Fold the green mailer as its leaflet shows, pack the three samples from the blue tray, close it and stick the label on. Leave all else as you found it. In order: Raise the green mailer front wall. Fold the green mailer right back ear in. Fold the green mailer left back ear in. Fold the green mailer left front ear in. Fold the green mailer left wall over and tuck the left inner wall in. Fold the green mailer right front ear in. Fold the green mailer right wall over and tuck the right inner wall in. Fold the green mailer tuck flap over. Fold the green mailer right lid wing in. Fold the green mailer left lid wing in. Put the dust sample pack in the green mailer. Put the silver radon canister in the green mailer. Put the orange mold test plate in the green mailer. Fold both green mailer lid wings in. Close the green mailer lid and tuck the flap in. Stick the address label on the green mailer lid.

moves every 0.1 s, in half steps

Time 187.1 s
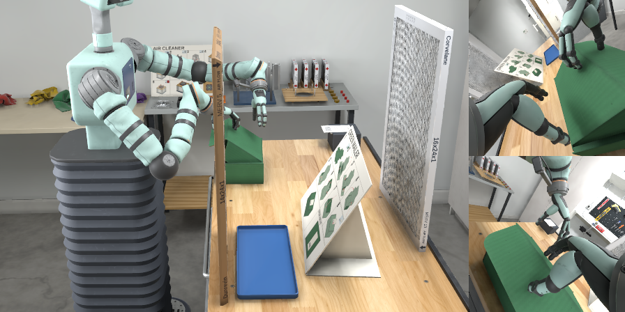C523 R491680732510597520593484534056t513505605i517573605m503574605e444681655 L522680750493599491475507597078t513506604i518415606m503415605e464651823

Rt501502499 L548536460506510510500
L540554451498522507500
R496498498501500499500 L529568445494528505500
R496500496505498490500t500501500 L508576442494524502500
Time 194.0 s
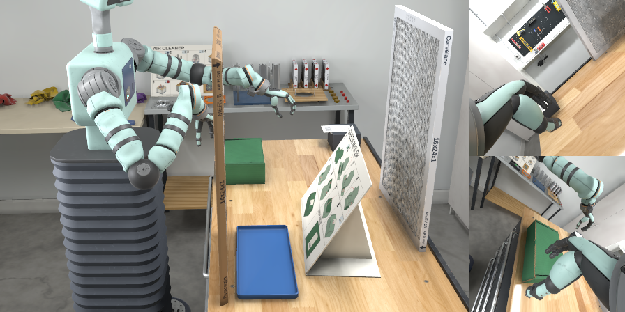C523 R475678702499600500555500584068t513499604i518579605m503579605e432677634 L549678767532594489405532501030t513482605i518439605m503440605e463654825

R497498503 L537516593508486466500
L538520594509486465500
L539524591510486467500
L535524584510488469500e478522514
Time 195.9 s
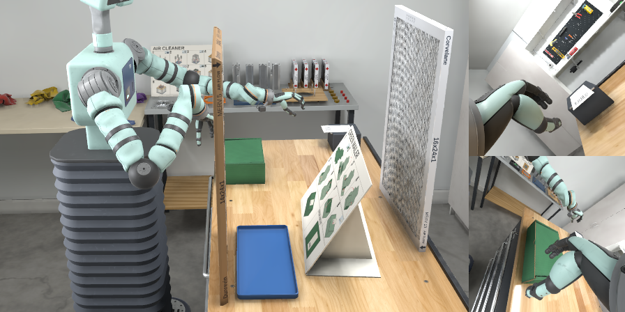C523 R475678703500600500555500584068t513499604i518579605m503579605e432677634 L563685796564576505424564493030t513482605i518439605m503440605e454663832

B515514477
B520519469
B517517473
R507500507
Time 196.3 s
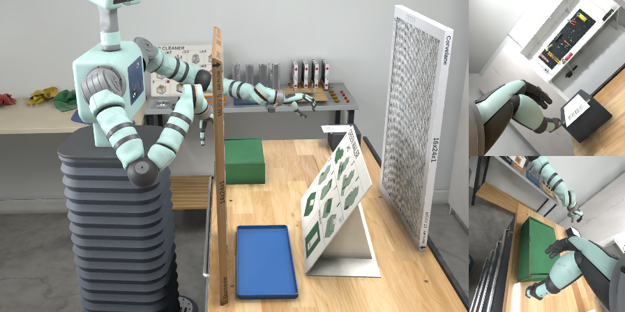C523 R481678703499600500561500579068t513499604i518579605m503579605e431678638 L575686789564577500423564499030t513482605i518439605m503440605e468663833

hold
hold
hold
hold
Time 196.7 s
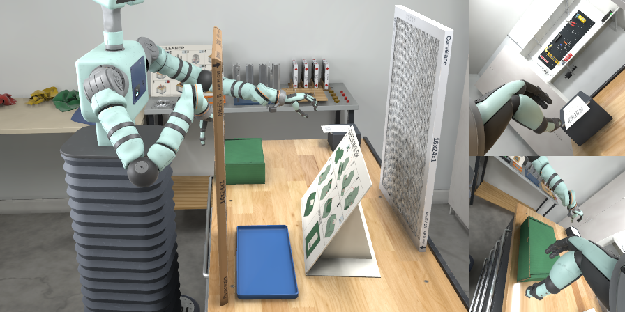C523 R479678702500600501561499579068t513499604i518579605m503579605e430678638 L573684788565576500424565500030t513482605i518439605m503440605e468663834

hold
hold
hold
hold
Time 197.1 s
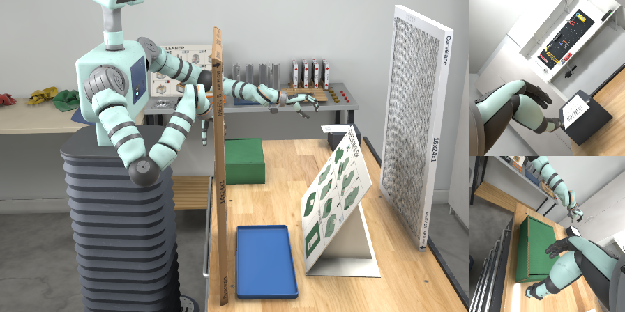C523 R481679704499600500561500579068t513499604i518579605m503579605e431678638 L576686789564577499423564499030t513482605i518439605m503440605e469663833

hold
hold
hold
hold
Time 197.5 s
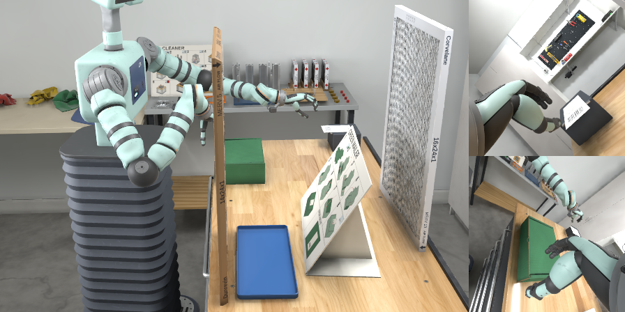C523 R480678703500600500561500579068t513499604i518579605m503579605e431678638 L574685789565576500424565499030t513482605i518439605m503440605e469663834

hold
hold
hold
L503520495499498484500
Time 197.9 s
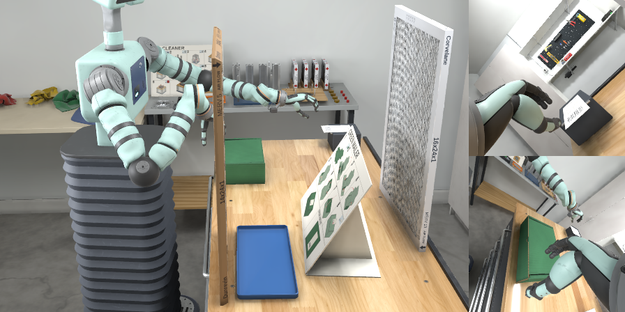C523 R480678703499600500561500579068t513499604i518579605m503579605e431678638 L575686789564577499423564499030t513482605i518439605m503440605e469663834

L509546489502498469500
L511558485502498463500
L514558485501498465500e496542429
L525548489501500475500e517508429
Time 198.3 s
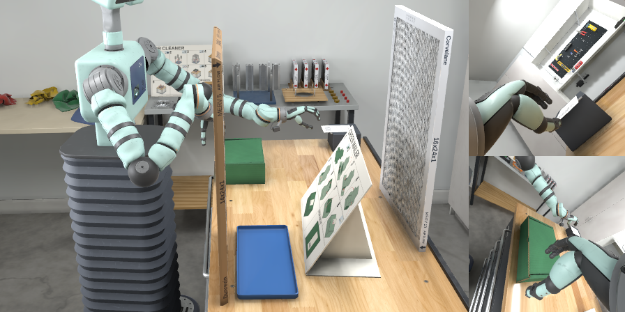C523 R480678703500600500561500579068t513499604i518579605m503579605e431678638 L579697787581559501441581498030t513482605i518439605m503440605e466674821

L537530491501502486500
L536514495499500493500
L526502499500500497500
L513496502
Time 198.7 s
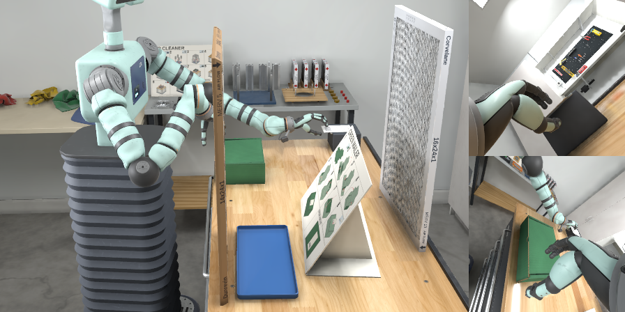C523 R480678703499600500561500579068t513499604i518579605m503579605e431678638 L587702785585553501447585500030t513482605i518439605m503440605e473669807

hold
hold
Lt500498500i500503500m500503500
L497496500t500495500i500505500m500505500
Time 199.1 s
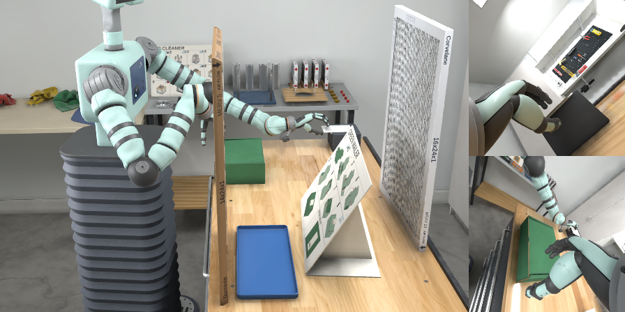C523 R480678703500600500561500579068t513499604i518579605m503579605e431678638 L587701786585553501447585500029t513482605i518440605m503440605e474668806

Li500505500m500505500
Lt500495500i500505500m500505500
Lt500496500i500505500m500505500
Lt500496500i500505500m500505500
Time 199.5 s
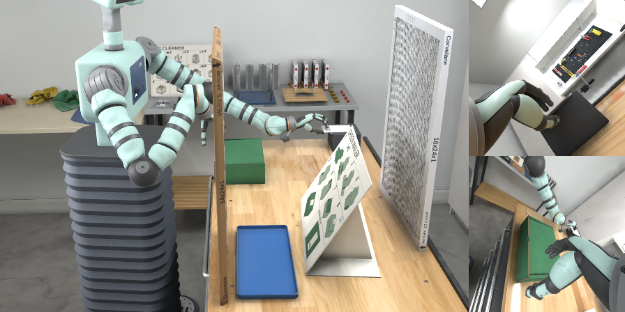C523 R480678703499600500561500579068t513499604i518579605m503579605e431678638 L587701785585553501447585500017t513476605i518446605m503447605e474668806

Lt500495500i500505500m500505500
Lt500495500i500506500m500505500
Lt500495500i500506500m500505500
Lt500495500i500506500m500505500
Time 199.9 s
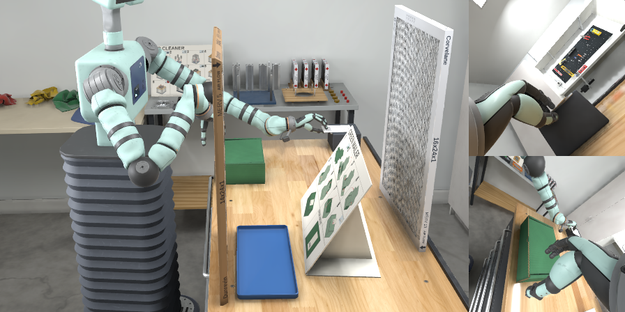C523 R480678703499600500561500579068t513499604i518579605m503579605e431678638 L587701785585553501447585499005t513470605i518453606m503453606e474668806

Lt500495500i500505500m500506500
Lt500495500i500501499m500500499
Lt500497499i499504499m500502499
Lt500493497i499506498m500504498
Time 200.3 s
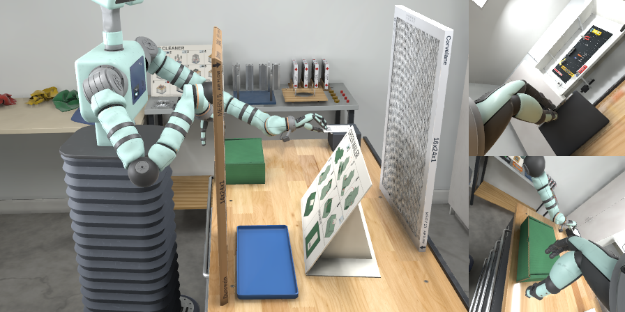C523 R480678703500600500561500579068t513499604i518579605m503579605e431678638 L587701785585553501447585499002t513469606i518455606m503454606e474668806

Lt500491496i499507497
hold
hold
Lt501490497i500508497m501504498
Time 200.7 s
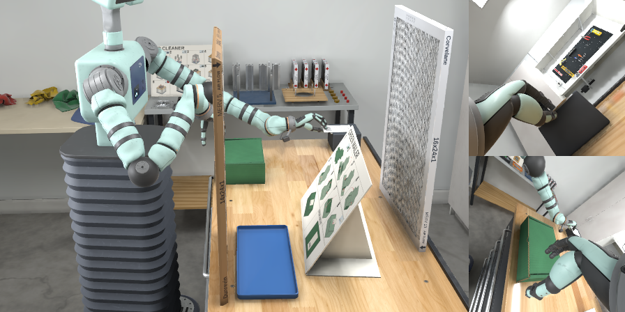C523 R480678703500600500561500579068t513499604i518579605m503579605e431678638 L587701785585553501447585500000t513468604i517456606m503455606e474668806

Lt501490497m501505498
Lt501489497i499509497
hold
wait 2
L499472501500498508500
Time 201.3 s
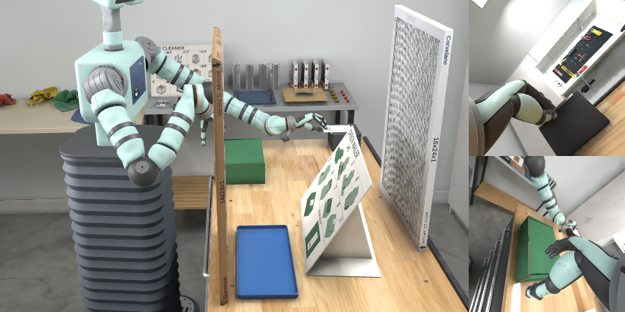C523 R480678703500600500561500579068t513499604i518579605m503579605e431678638 L587701785585553501447585500000t513467605i517456606m504454606e474668806

L497444503499498517500
L496430504499500520500
L490424504499502520500e500486548
L487424501500502521500e510468547
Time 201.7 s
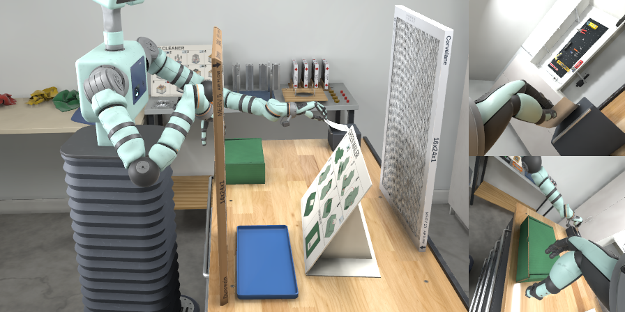C523 R480678703499600500561500579068t513499604i518579605m503579605e431678638 L587688786577564501436577498000t513466604i517457606m504456605e472668817

L489430499500502521500e516458539
R500498500 L493434498500500521500
L489436494499500520500
L466458468
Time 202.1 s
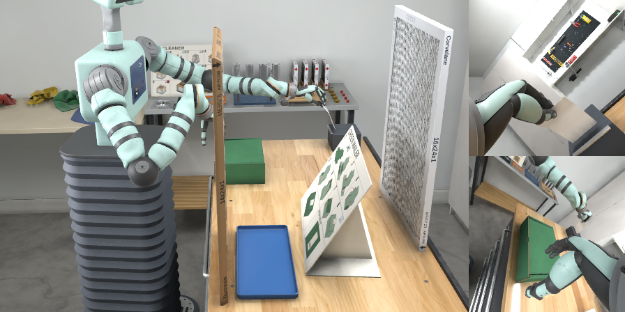C523 R480678703499600500561500579068t513499604i518579605m503579605e431678638 L584674785566575501425566499000t513466604i517457606m504456605e475660824

L445480442500502500500
L435490430500500494500e485536486
L435490430500500492500
L435492430500500492500
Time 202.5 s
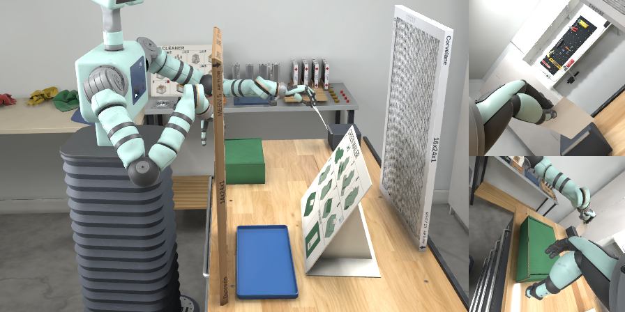C523 R480678703499600500561500579068t513499604i518579605m503579605e431678638 L572671771568573501427568500000t513466604i517457606m504456605e472666822

L434492432499500493500
L430494436499500493500
L426496440499500490500e476536473
L421498447499500490500e473534476
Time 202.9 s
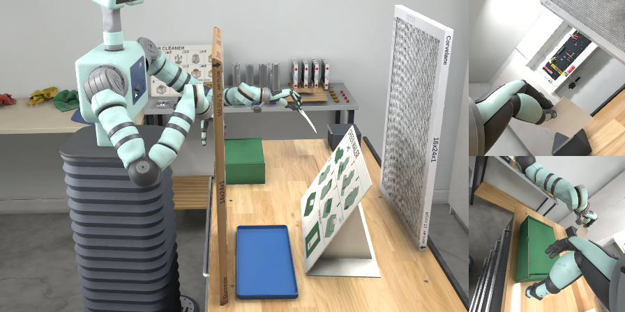C523 R480678703499600500561500579068t513499604i518579605m503579605e431678638 L557670756572569501431572499000t513466604i517457606m504456605e467675816

L418500450500502492500e470536476
L416502457500500494500e466538477
L414504461499500493500e463538477
L411504464500500492500e460536479
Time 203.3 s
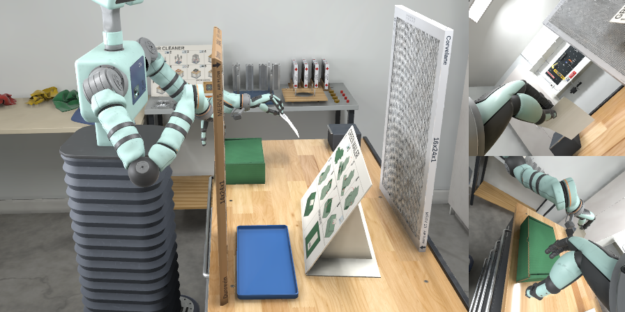C523 R480678703499600500561500579068t513499604i518579605m503579605e431678638 L538671746576565500435576499000t513466604i517457606m504456605e459684811

L410506465500500492500
L411506467500500492500
L411504467502500493500
L411504467502500493500e462524478
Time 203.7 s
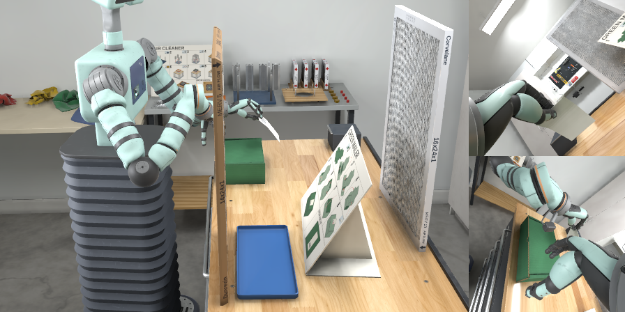C523 R480678703499600500561500579068t513499604i518579605m503579605e431678638 L519672738580560500440580500000t513466604i517457606m504456605e449691805

L413506465499502493500e464522478
L413508465499502493500e460522476
L414506467500500492500e458520473
L427504472e465514475
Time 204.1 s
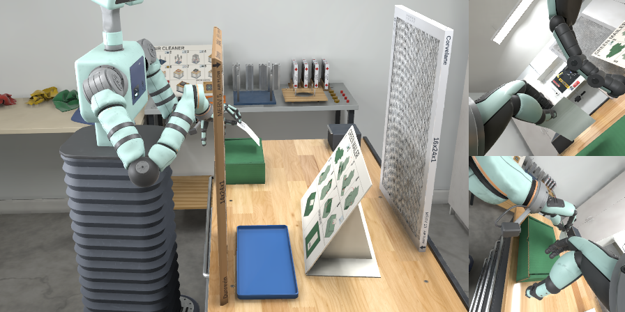C523 R480678703499600500561500579068t513499604i518579605m503579605e431678638 L500673731584555500445584500000t513466604i517457606m504456605e440696800

L443504478502500496500
L468502491
L490500498
hold
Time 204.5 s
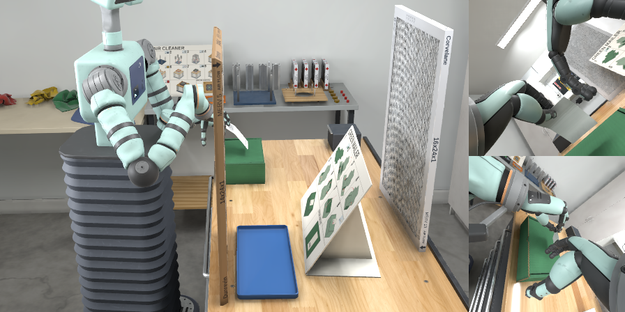C523 R480678703500600501561500579068t513499604i518579605m503579605e431678638 L492674727585553500447585500000t513466604i517457606m504456605e436697797

hold
hold
L497496503499500499500
R512496505500492500500t500507500i500492500m500494500 L504504502
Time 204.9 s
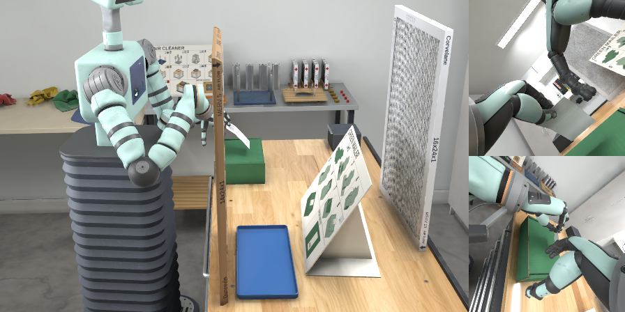C523 R480678703499600500561500579068t513499604i518579605m503579605e431678638 L492674727585553500447585500000t513466604i517457606m504456605e436697797

R543498510499478499500t500513500i500487500m500489500 L517518501500500497500
R566498514500470497500t500513500i500486500m500488500e546494534 L528526502499500496500
R573498516500468497500t500511500i500494500m500489500e550492541 L531528502499500496500
R573498516499466496500t500504500i500495500m500495500e553486541 L523532501
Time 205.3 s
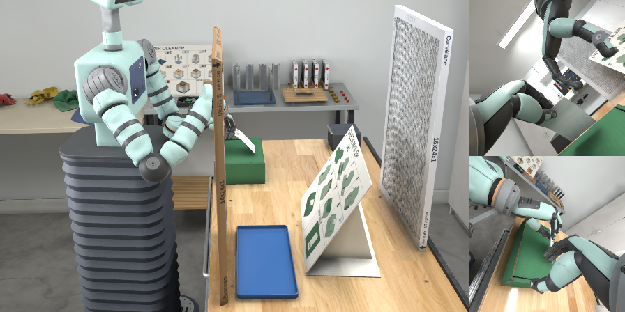C523 R493679705500600501544500590042t513512604i518566605m503566605e440676644 L498680727586551500449586500000t513466604i517457606m504456605e438697799

R570496515499466496500t500503500m500496500e554480540 L507534502500500497500
R565498519499466496500i500498500m500499500e553478544 L491536502
R561502526499468496500t501515498i500491499m501494499e552478550 L480534502
R550510544499472496500t500502500i500499500m500499500e545484556 L480530502
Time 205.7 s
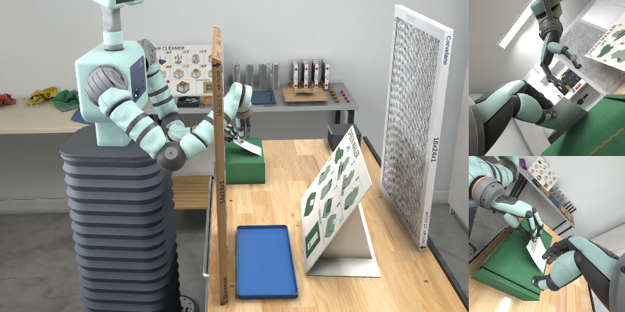C523 R508679709502600501519499598032t513517604i518561605m503562605e452671654 L498688727587550500450587500000t513466604i517457606m504456605e436698801

R534522569499476496500t501513498i500491499m500495499e536494567 L486524502
R522536579497482497500t500495501i500504501m500502501e521506572 L491514502
R513554574497488497500
R506556551500494497500t499492501 L496498501
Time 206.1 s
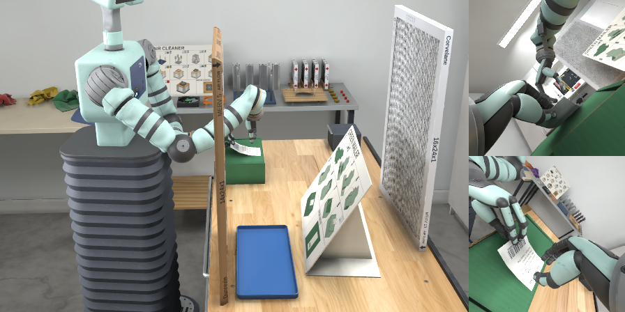C523 R515688724503600500505500600029t513520604i518561605m503561605e457672669 L496692727587550500450587500000t513466604i517457606m504456605e435698801

R499542523m500501500
R497530503
R496526498e493504493
R497524500e497500487
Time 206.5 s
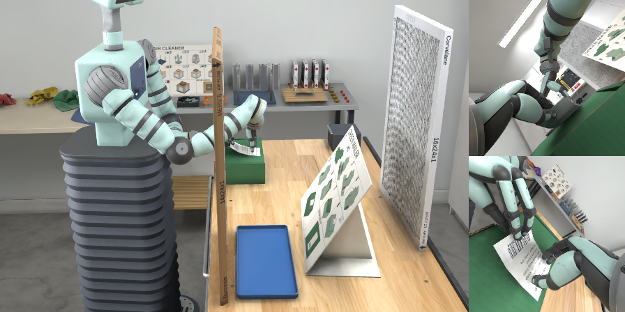C523 R515697727503600500504500600034t513516605i518563606m503562605e455675671 L496692727587550500450587500000t513466604i517457606m504456605e434698801

R499520501
R499514501
hold
R499512499i500501500m500501500
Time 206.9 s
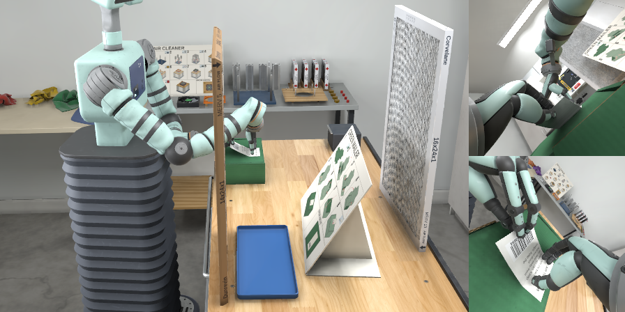C523 R515698727504600500504500600034t512515604i518562605m503562605e455675670 L496692727587550500450587500000t513466604i517457606m504456605e435698801

Rt500501500
hold
Ri500501500
Rt501501500 Lt501493497i500506498m500502499
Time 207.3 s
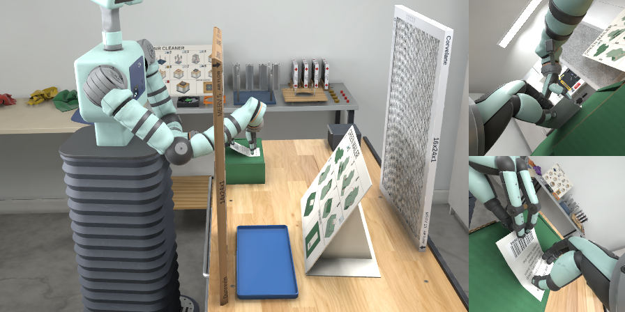C523 R515698727504600500504500600035t512515604i518562605m503562605e455675670 L496692727587550500450587500000t513466604i517457606m504456605e435698801

Lt500498499i500502499m500501499
Lt500501500i500499500m500499500
Lt500501500m500498500
Rt501502501i500501501 Lt500502500i500498500m500498500
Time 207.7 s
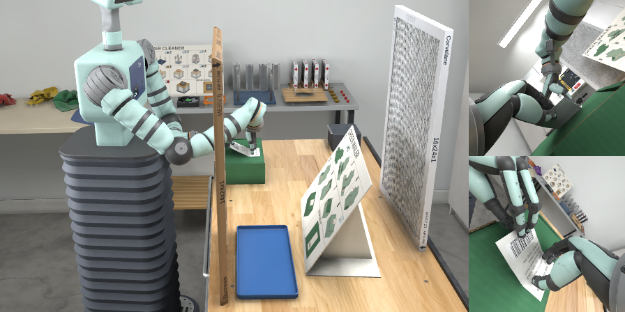C523 R515698727504600500504500600035t512515604i518562605m503562605e455675670 L496692727587550500450587500000t513467604i517456606m504455605e435698801

Lt500502500i500497500m500497500
Lt500506500i500492500m500494500
Lt500512500i500488500m500489500
Ri500502500 Lt500514499i500489500m500490500
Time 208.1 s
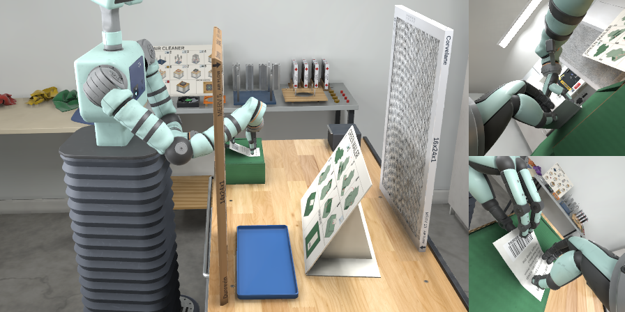C523 R515698727504600500504500600034t512516605i518562606m503563605e455675670 L495692727587550500450587500012t513474605i517449606m504449605e435698801

Lt500512499
Rt501502500 Lt500508499
hold
Lt500501500
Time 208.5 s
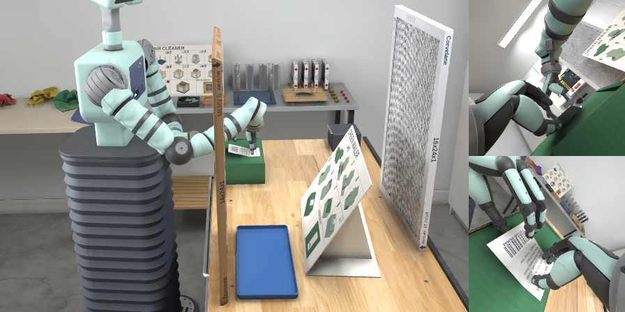C523 R515698727504600500504500600034t513516605i518563605m503563605e455674670 L496692727587550500450587500030t513485604i517442606m504442605e435698801

hold
Lt500498500
Lt500497500
Rm500499500 Lt500497500
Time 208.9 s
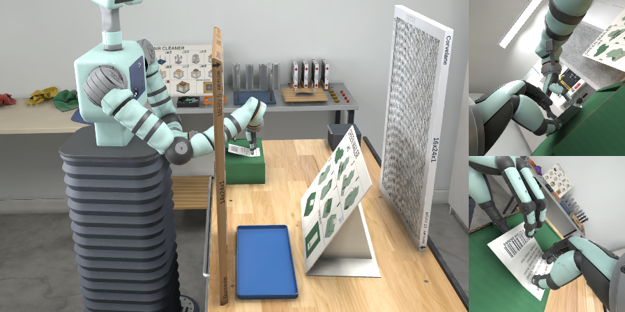C523 R515698727504600500504500600034t513516605i518563605m503563605e455675670 L495692727587550500450587500029t513484604i517442606m504442605e435698801

Lt500497500
L499498501t500496501
Rt501501499 L486498502
L472498501t500498500
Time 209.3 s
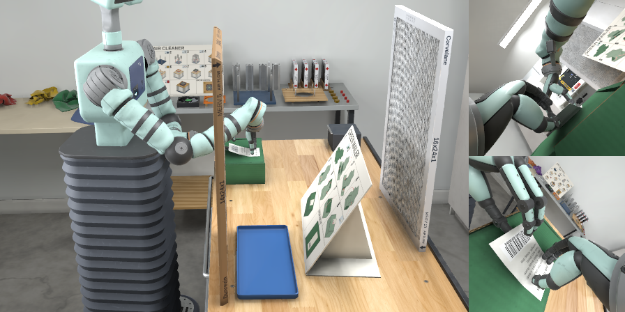C523 R515698727504600500504500600034t513516605i518563605m503562605e455675670 L494692727587550500450587500025t513480605i517442606m504442605e434698801

Rm500501500 L466500501
L464502502
L464502502e482506500
L466502501e484504501
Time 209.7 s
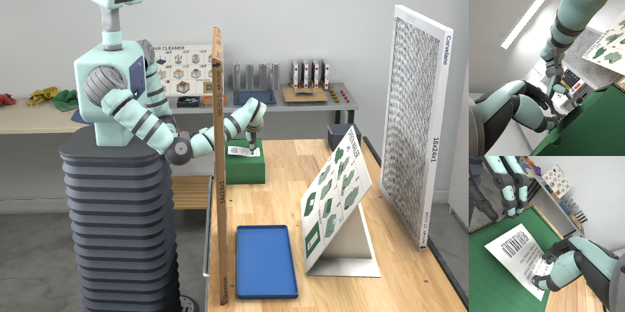C523 R515698727504600501504499600034t512516604i518563605m503562605e455675670 L486692727587550500450587500024t513479604i517442606m504442605e429700801

Rt501502501 L469504501e482504500
L474504501e483504499
L483502502e492502500
hold
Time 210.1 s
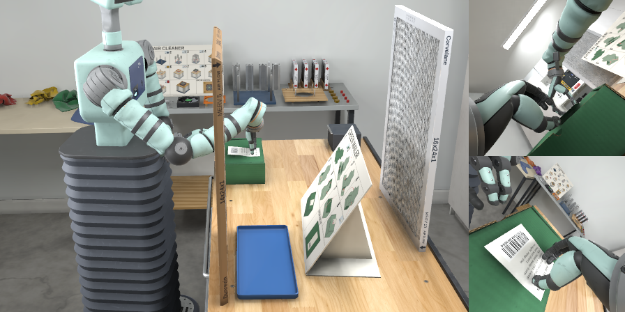C523 R515698727504600500504500600034t512516604i518563605m503563605e455675670 L480693727587550500450587500024t513479604i517442606m504442605e426701801

Rt502502500 L501498501
hold
hold
hold
L503498503
